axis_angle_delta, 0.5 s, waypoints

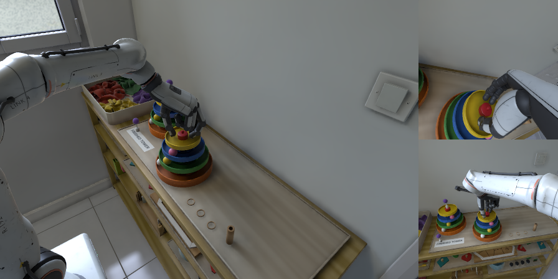R 569 181 171, -2 -1 -100, 83 -56 -1, 43, tips 21 35 176, 33 99 178, 9 99 178, -14 58 87, -31 57 80. Base. Camera 215 -412 663, 49 62 -61, 79 -61 2

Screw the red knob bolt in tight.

position: 0.1 -0.2 0.4; rotation: 0.01 -0.02 1.00 41.1; gripper: 4.4; thumb: 0.0 0.0 0.0; index: 0.0 0.0 0.0; middle: 0.0 0.0 0.0; ring: 0.0 0.0 0.5; little: 0.1 0.0 0.4
base: 0.0 0.0 0.0
